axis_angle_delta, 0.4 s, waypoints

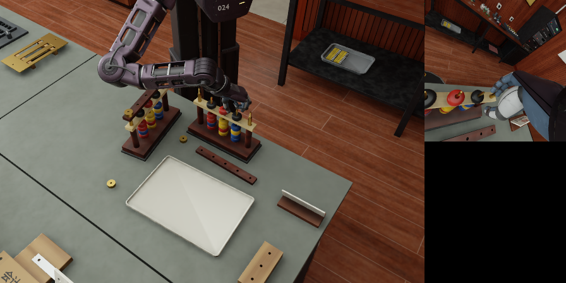R 322 -83 198, 1 -1 -100, 14 99 0, 30, tips 13 20 104, 20 62 105, 5 62 105, -8 34 55, -18 33 50. Base. Camera 1113 -507 1061, -61 26 -75, 41 91 -1

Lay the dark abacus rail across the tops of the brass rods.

position: 3.8 -4.3 -5.5; rotation: 0.01 0.01 1.00 18.4; gripper: 3.5; thumb: 0.0 -0.4 0.0; index: 0.0 0.1 0.0; middle: 0.0 0.1 0.0; ring: 0.0 0.0 0.0; little: 0.0 0.0 0.1
base: 0.0 0.0 0.0
